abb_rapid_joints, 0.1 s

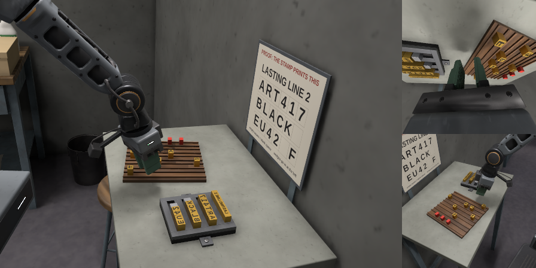R joints -20 17 119 6 27 -20, 469 158 931, 25 14 -96, -57 82 -2, 23. Torso joints 477. Camera 512 -533 1369, 9 89 -45, 99 -6 8
MoveAbsJ [-19.9,17.1,119.2,6.1,27.5,-19.8], vmax, fine, tool0;
g_MoveTo 22.8;
Set_torso [477.0];

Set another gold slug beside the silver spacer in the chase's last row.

MoveAbsJ [-23.4,15.6,121.5,-2.3,24.8,0.7], vmax, fine, tool0;
